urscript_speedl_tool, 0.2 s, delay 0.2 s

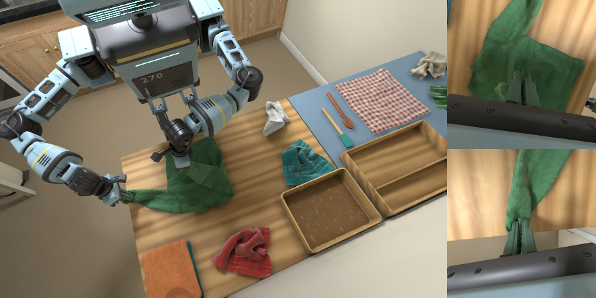R -433 838 236, 27 96 2, 49 -12 -86, 4. L -210 752 319, -21 96 -16, -36 8 93, 4. Base. Camera 1704, -4 88 47, 100 5 0

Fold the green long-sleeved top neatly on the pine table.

speedl(in_tool([0.000, 0.000, 0.000, 0.00, 0.00, 0.00]), a=5) # right
rq_move(241) # right
speedl(in_tool([0.033, 0.010, 0.109, 0.00, 0.00, 0.00]), a=5) # left
rq_move(253) # left
set_base([0.000, 0.000, 0.00])
